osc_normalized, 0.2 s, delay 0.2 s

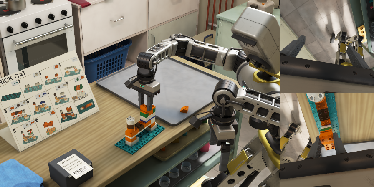R 485 -111 141, 0 0 -100, 72 -70 0, 30. L 319 377 283, 0 0 -100, 0 -100 0, 110. Base. Camera 631 1316 1081, -7 -85 -52, -100 9 0

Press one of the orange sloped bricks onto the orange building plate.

[0.002, 0.002, -0.030, 0.000, 0.000, 0.000, 0.99, 0.000, 0.000, 0.000, 0.000, 0.000, 0.000, -1.00, 0.000, 0.000, 0.000]
